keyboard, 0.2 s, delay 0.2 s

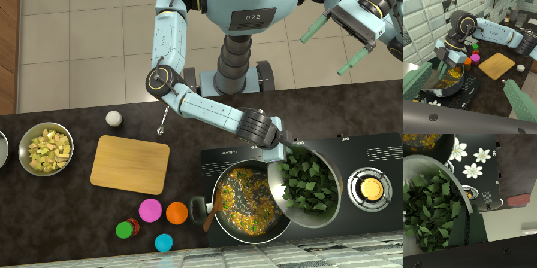R 234 877 143, 58 80 -11, 1 13 99, 4. L 279 679 338, -68 42 -60, -57 22 79, 110. Camera 1276, -1 98 21, 100 1 0

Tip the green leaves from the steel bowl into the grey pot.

R> a16 f1 s7 i3 l7 x4
